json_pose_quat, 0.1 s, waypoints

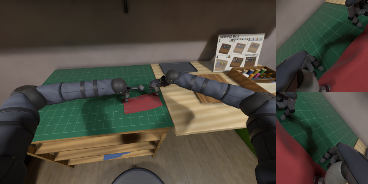R 609 -108 815, -1 -1 -100, 87 50 -2, 23, tips 15 21 125, 15 73 126, 7 43 74, -10 40 66, -22 39 60. L 558 73 815, -2 1 -100, -100 0 2, 23, tips 15 -20 124, 15 -73 125, 7 -44 75, -10 -40 66, -21 -39 60. Base. Head 0 45. Camera 131 0 1303, 71 0 -71, 0 -100 0
{"right": {"position": [0.609, -0.108, 0.815], "rotation": [0.005, -0.500, -0.866, 0.006], "gripper": 0.023, "thumb": [0.015, 0.021, 0.125], "index": [0.015, 0.073, 0.126], "middle": [0.007, 0.043, 0.074], "ring": [-0.010, 0.040, 0.066], "little": [-0.022, 0.039, 0.060]}, "left": {"position": [0.558, 0.073, 0.815], "rotation": [0.005, 0.707, -0.707, -0.009], "gripper": 0.023, "thumb": [0.015, -0.020, 0.124], "index": [0.015, -0.073, 0.125], "middle": [0.007, -0.044, 0.075], "ring": [-0.010, -0.040, 0.066], "little": [-0.021, -0.039, 0.060]}, "base": [0.000, 0.000, 0.000], "head": [0.002, 0.787]}

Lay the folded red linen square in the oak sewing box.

{"right": {"position": [0.609, -0.108, 0.813], "rotation": [0.006, -0.499, -0.866, 0.008], "thumb": [0.015, 0.022, 0.125], "index": [0.014, 0.072, 0.126], "ring": [-0.010, 0.040, 0.065], "little": [-0.021, 0.039, 0.059]}, "left": {"position": [0.557, 0.073, 0.812], "rotation": [0.007, 0.707, -0.707, -0.012], "thumb": [0.015, -0.021, 0.124], "index": [0.015, -0.074, 0.125], "middle": [0.007, -0.043, 0.075]}, "head": [0.003, 0.787]}
